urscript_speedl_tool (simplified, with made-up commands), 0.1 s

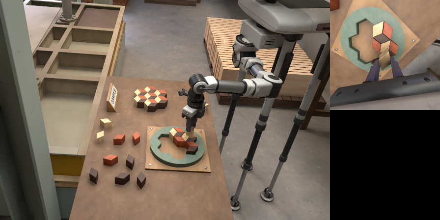R 192 894 1097, 0 100 1, 61 -1 79, 30. Base. Camera 1020, 5 59 80, 100 -9 0

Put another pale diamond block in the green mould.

speedl(in_tool([-0.043, -0.135, 0.018, 0.06, 0.00, 0.73]), a=5)
rq_move(255)
set_base([0.000, 0.000, 0.00])
